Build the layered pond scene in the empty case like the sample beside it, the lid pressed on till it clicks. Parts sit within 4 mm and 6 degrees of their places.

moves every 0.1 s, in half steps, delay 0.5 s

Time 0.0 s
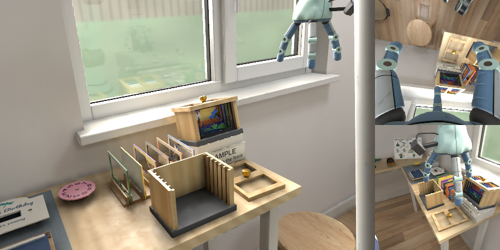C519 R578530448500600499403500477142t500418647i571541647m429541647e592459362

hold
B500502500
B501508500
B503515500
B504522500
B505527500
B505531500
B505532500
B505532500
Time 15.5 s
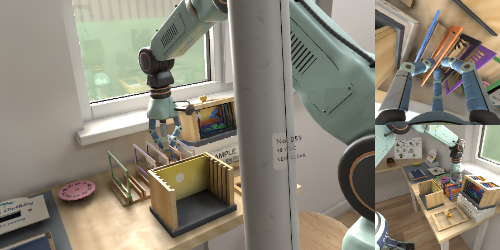C519 R481588457503600502415503447014t500486647i514508646m487507646e529488395

Rt500500499i495496499
Rt500504499i497497498m504497499
Rt500510495i491494493m511493494
Rt500516492i485490489m517490490
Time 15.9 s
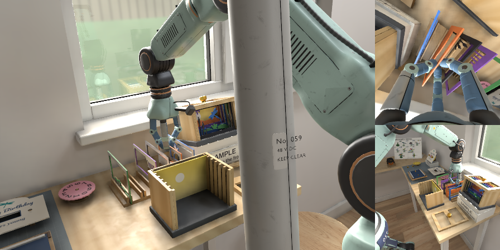C519 R481588457503600502415503447006t500490647i510507647m490506647e529487395

R500494500t500516491i484489488m516490489
R500472500i484489488m515490489
R500444500500500502500
R500414500
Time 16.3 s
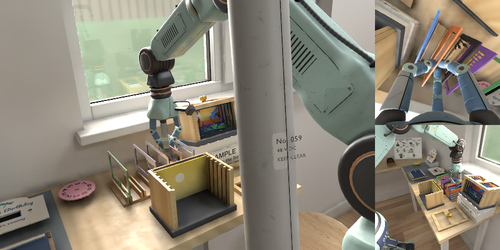C519 R481588457503600502415503447004t500489647i507505647m491506646e529487395

R500390498500502500500
R504384491500510500500
R509394479500522500500
R513432466498542500500
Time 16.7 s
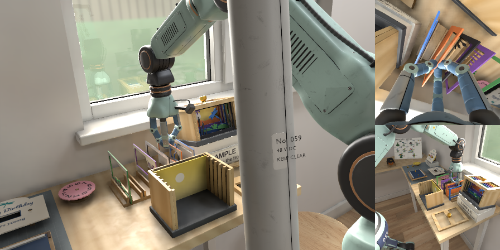C519 R481584457503600502415503447000t500491646i506505645m494505645e530485393

R516474454498558500500
R519496449498564498500
R520500445498566498500
R520502447500566500500
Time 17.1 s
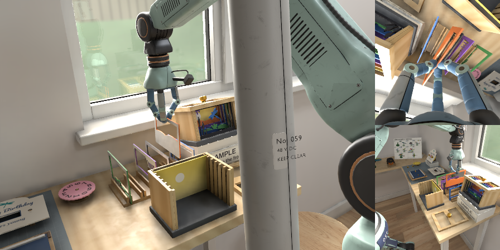C519 R481561455502600502412503452000t500491646i506505645m494505645e534478387

R520502447500566500500
R520500447498568500500
R520500447498566500500
R519500449498564500500
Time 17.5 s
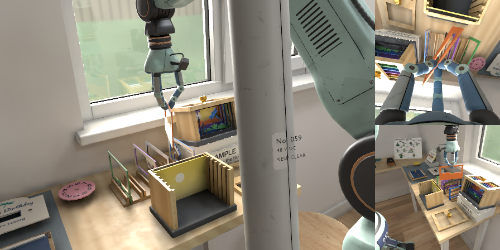C519 R485555445503600501400504493000t500491646i506505645m494505645e539472380

R519500449498566500500
R518500453498560500500
R515500460500550500500
R510510472500536500500
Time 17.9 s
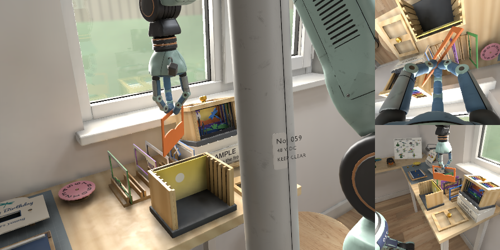C519 R489555434504600499409504542000t500491646i506505645m494505645e545466372

R507520485498522502500
R503518495
R500512498
hold
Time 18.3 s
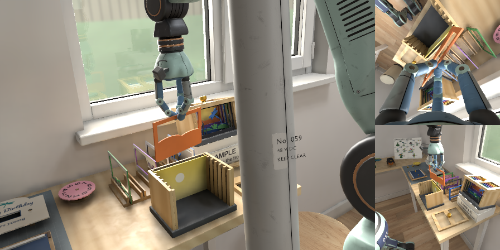C519 R493555423503600498437504578000t500491646i506505645m494505645e550462366

hold
hold
R500504500498500498500
R500508500497500495500
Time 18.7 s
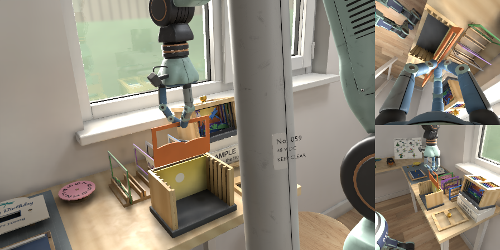C519 R494558420502600497449504586000t500491646i506505645m494505645e551462365

R498510500497500495500
R498510500
R500512498
R500512498
R500510500
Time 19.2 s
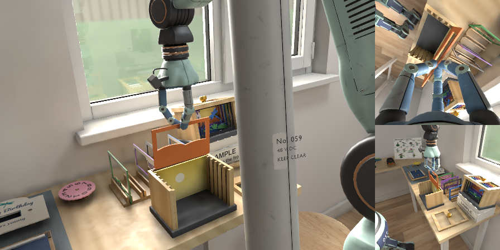C519 R494559419503600496449505586000t500491646i506505645m494505645e550463366

R500506502
hold
hold
hold
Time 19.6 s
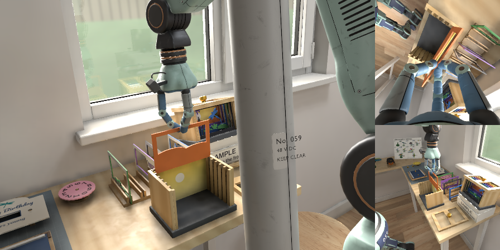C519 R494562419505600495449507586000t500491646i506505645m494505645e548463367

R500516500498500500500
R500534500
R500552502
R500566500
R500568500
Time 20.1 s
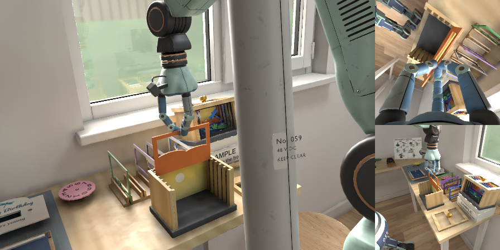C519 R494563419505600495449507586000t500491646i506505645m494505645e548463368

R500560500
R500544500
R500532500t500511494i488492492m511492493
R500516500t500504498i496497498m504497498
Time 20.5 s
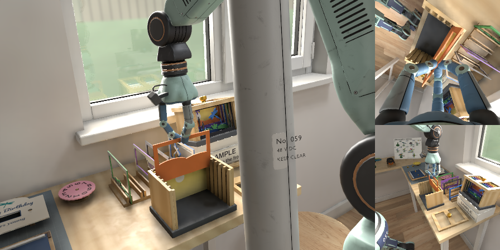C519 R494572420505600494449508586000t500491646i506505645m494505645e545466372

Rt500499500i501501500m499501500
Rt500497500i503501500m497501500
Rt500496500i503502500m497501500
Ri503501500m498501500
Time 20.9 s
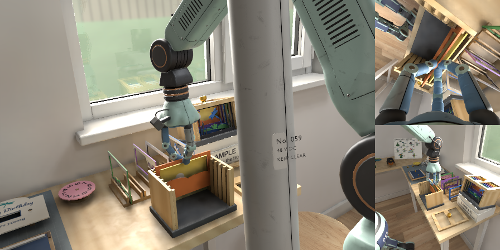C519 R494583419505600494449508586000t500491646i506505645m494505645e541468375

Ri503501500
Rm499501500
hold
Rm499500500
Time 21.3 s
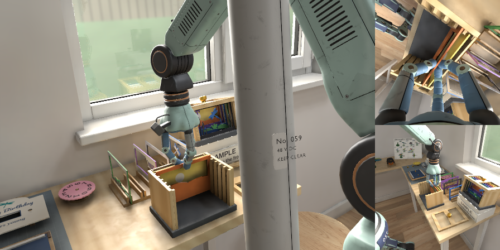C519 R494585419505600494449508586005t500488647i508506646m492506645e541469376

hold
hold
R500476502t500496500i505503501m495502501
R495456503500494500500
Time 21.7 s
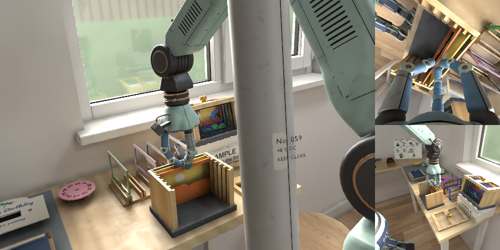C519 R494585419505600494449508586010t500486647i511507645m490507645e541469376

R483464513500476500500t500496500m495502501
R470484524500456500500
R462496533502444500500i501500500
R460500534502440500500i501500500
R458500534502440502500
R458500536502438502500
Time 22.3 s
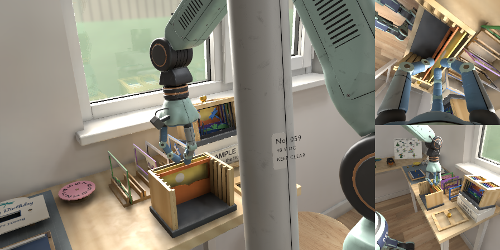C519 R493579420505600494445508583018t500482647i514509646m486508646e542468374

R459500536502440502500
R460500534502438502500
R458500534502438502500
R458500534502438502500
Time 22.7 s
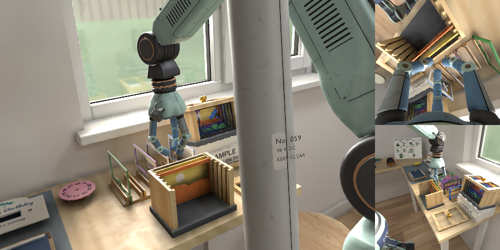C519 R485578427506600497416507554021t500481647i516510646m484509646e536472379

R458500534500440502500
R460500534500440502500
R465500531500446502500
R470502526502454502500
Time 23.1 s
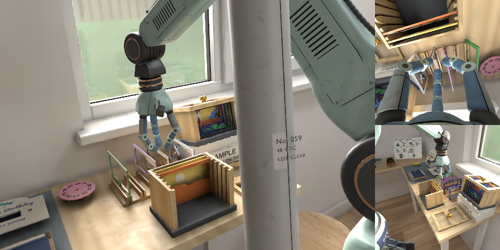C519 R476578435505600500401505510021t500481647i516510647m484509646e530477383

R480512518502470500500
R490522510500484500500
R495518505500492500500
R500512502
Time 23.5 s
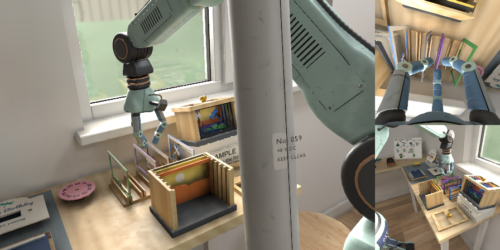C519 R467578443504600501406504466021t500481647i516510647m484509646e524484387

hold
R500502500
hold
hold
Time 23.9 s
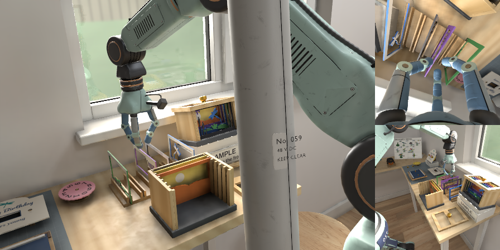C519 R463581446503600502415504448021t500481647i516510647m484509646e522488390

hold
R500512498
R500524498
R500528500
R500526500t500505500i496497500m504498500
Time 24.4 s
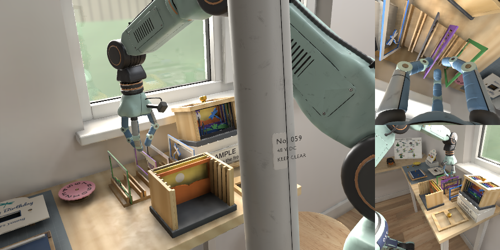C519 R463582446503600502415504447021t500481647i516510647m484509646e521488390

R502516500
R504506501t500505500i496497500m504498500
Rt500505500i495497500m504497500
Rt500505500m504497500
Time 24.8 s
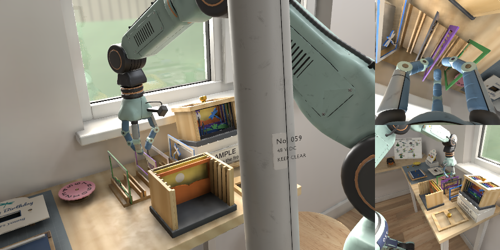C519 R463586446503600502415504447021t500481647i516510647m484509646e521489390

Rt500505500i495498500m504497500
Rt500500499i497498500m505497500
Rt500500499i500500499m505497499
Rm506496499
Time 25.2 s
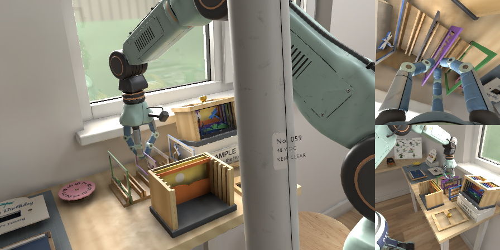C519 R464588446503600502415504447011t500487647i512506647m488507647e521490391

Rt500509497i492495496m506496496
Rt500515493i485491491m512492491
Rt500518490i480488487m516489486
R500500502t500516491i483489488
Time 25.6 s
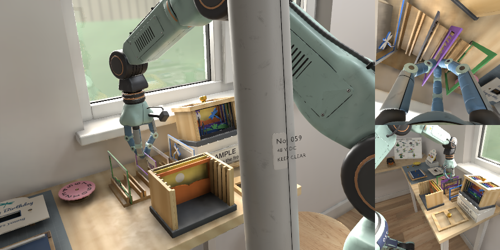C519 R464588446503600502415504447005t500488647i508505647m492505647e521489391

hold
R500496500t500515492i483489488m516489488
R500472498
R500444498
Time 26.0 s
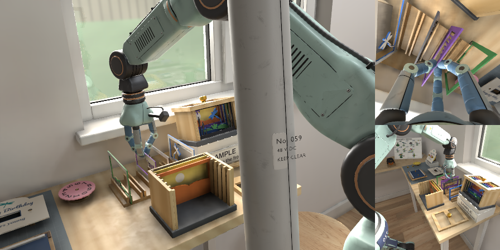C519 R464588446503600502415504447000t500491646i506505646m494504646e521490391

R500414500
R502392500500502502500m517489487
R508382491500510500500
R518390483498522500500
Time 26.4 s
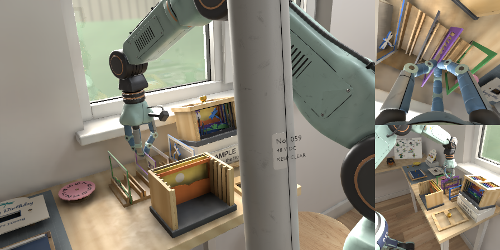C519 R464586446503600502415504447000t500491646i505504645m494504646e521489390

R531434472498542500500
R541476464500558498500
R546496459500564498500
R546500457498566498500
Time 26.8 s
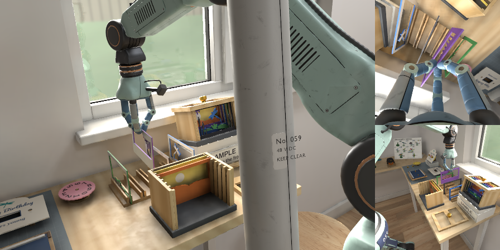C519 R464564446502600502413503450000t500491646i505504645m494504646e525482386

R548500457498566500500
R548500457498566500500
R548500457498566498500
R546500457498566498500
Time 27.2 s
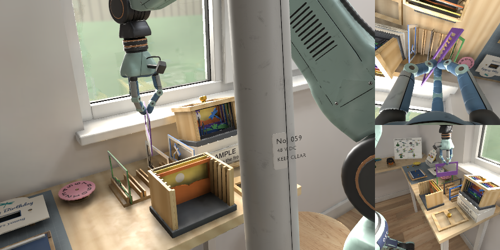C519 R472555438504600502401504486000t500491646i505504645m494504646e533474379

R546500457498566500500
R546500459498564500500
R543500462497560497500
R535502469498552498500
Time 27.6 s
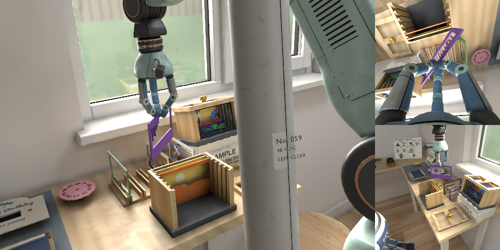C519 R483555429505600499407505536000t500491646i505504645m494504646e542467373

R523512478498536500500
R513520486498520500500
R505518495
R502512498
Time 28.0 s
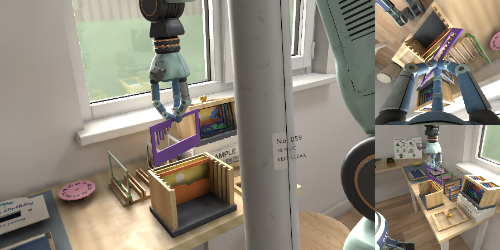C519 R493555419504600496434506575000t500491646i505504645m494504646e550462366

R500506500500500500500
hold
hold
hold
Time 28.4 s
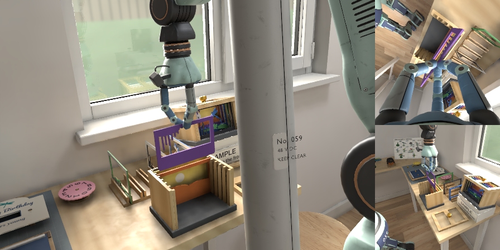C519 R496558416504600495449506586000t500491646i505504645m494504646e552461364

R502502500500498502500
R502506498497496503500
R500510498497494503500
R500512500
R500510500
R500510500
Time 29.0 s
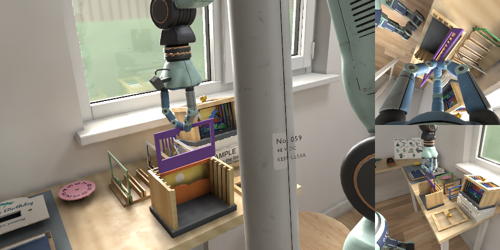C519 R496559416504600495448506585000t500491646i505504645m494504646e552461364

R500510500
hold
hold
hold
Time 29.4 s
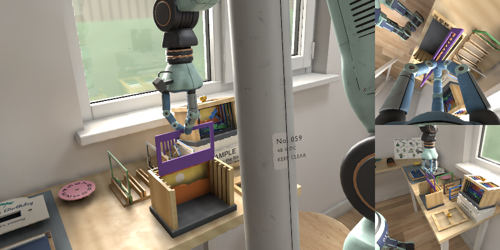C519 R496561416502600493446507584000t500491646i505504645m494504646e552462364

R500516498
R500534500
R500554500
R500568500
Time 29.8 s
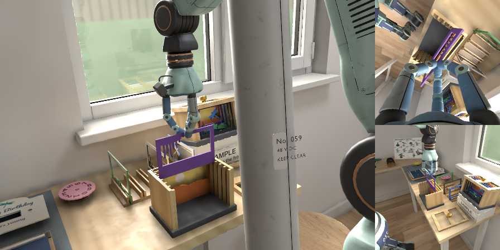C519 R496563416502600493446507584000t500491646i505504645m494504646e551462365

R500566500
R500558500
R500546500
R500532500t500512494i487492492m513492491
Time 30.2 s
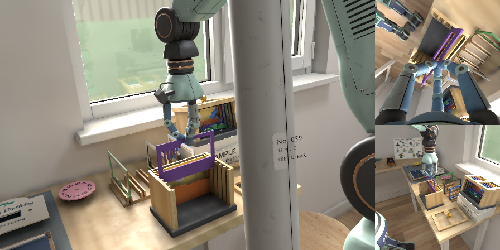C519 R496570416502600493446507584000t500491646i505504645m494504646e549463367

R500516500t500504498i496497497m505497497
R500504500t500499500i501500500m499500500
Rt500497500i503501500m497501500
Rt500495500i504502500m496502500
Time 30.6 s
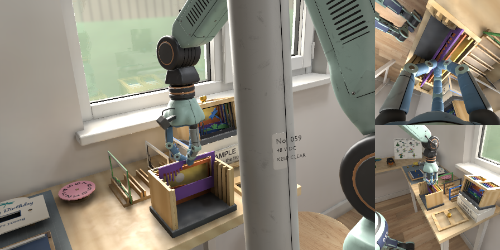C519 R496582415502600493446507584000t500491646i505504645m494504646e545466372

Rt500495499i505502500m495502500
Rt500497499i505502500m496502500
Ri504501501
Rt500501501m497502501
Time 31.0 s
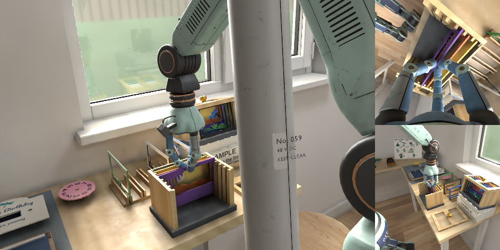C519 R496585415502600493446507584004t500488647i507506646m492505646e544467373

Rt500501501
Rm497502501
hold
hold
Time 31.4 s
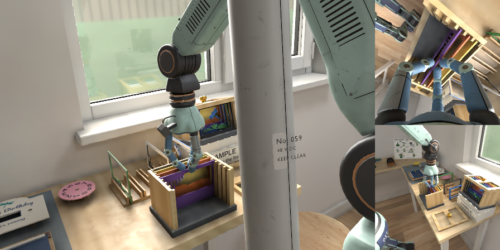C519 R496585415502600493446507584013t500484646i512508646m488507646e544466373

R502476502t500496499i503502500m494504501
R501456506500494500500m494505501
R498464520502476500500t500497500m497503501
R496484536502458500500m501500500
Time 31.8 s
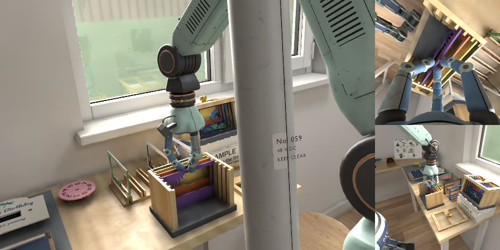C519 R496585415502600493446507584014t500485647i513508646m487507646e544466373

R496498546502448498500
R495500552502442498500
R495500552502438500500
R495500552502440500500
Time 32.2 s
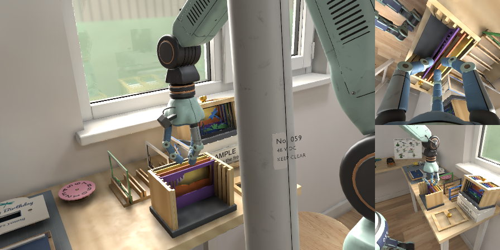C519 R496578417502600494439506579022t500481646i516509646m482511647e546465371

R495500552502440500500
R495500552502440500500
R497500553502438500500
R495500552502440500500
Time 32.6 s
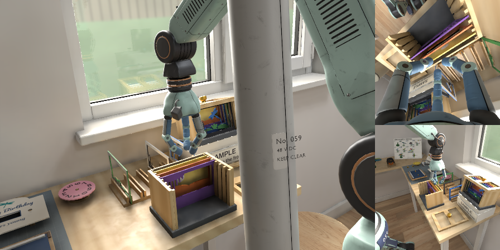C519 R496578428504600496412505547022t500481647i516509647m484510647e543468376

R495500552502440500500
R497500551502442502500
R497500544502446502500
R496502538502456500500
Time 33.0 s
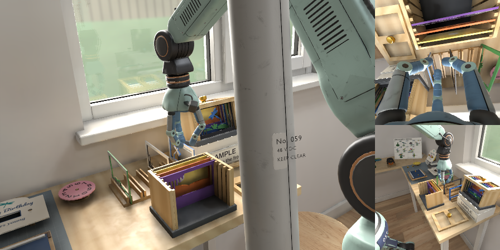C519 R495578440504600499400504503022t500481647i516509647m484510647e540472382

R497512526502470500500
R499522514502484500500
R501518506
R500510500500498500500
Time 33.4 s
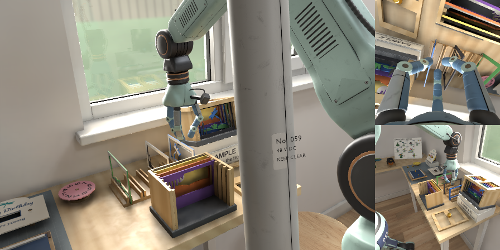C519 R494578451503600501408503461022t500481647i516509647m484510647e538476387

R500506498
hold
hold
hold
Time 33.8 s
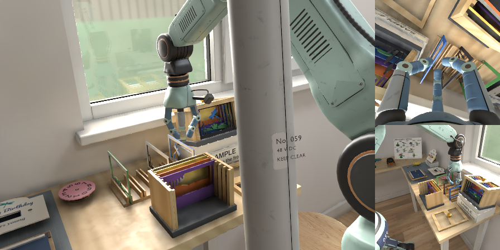C519 R493581455503600502415503448022t500481647i516509647m484510647e537479390

R500512498
R500524498
R500528498
R500524500t500505500i496497500m505497500
R502516500
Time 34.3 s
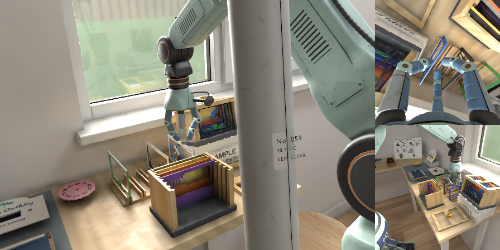C519 R493582455503600502415503447022t500481647i516509647m484510647e537479390

Rt500505500i496497500m505497500
R502502500t500505500i495498500m505497500
Rt500505500i495498500m505497500
Rt500505500i495498500m505497500
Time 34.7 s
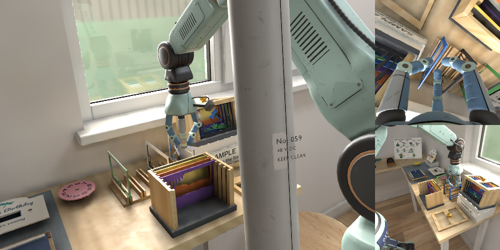C519 R493587454503600502415503447021t500481647i516509647m484510647e536481392

Rt500501500i495497500m506496500
Rt500504498i496497498m505496497
Rt500510495i490493493m511492492
Rt500516491i484490488m516489487
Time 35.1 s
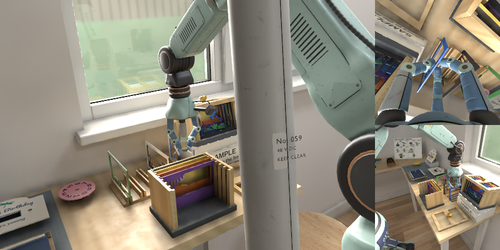C519 R494588454503600502415503447008t500488647i511506647m490506647e536481392

Rt500516491i483489487m518489486
Rt500516491i483489488m518489487
hold
R500496500
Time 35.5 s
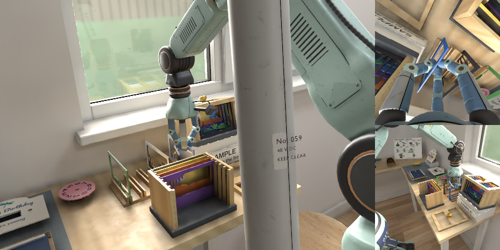C519 R494588454503600502415503447002t500489647i507505647m493505648e536481392

R500472500
R500444500
R500412500
R500392498
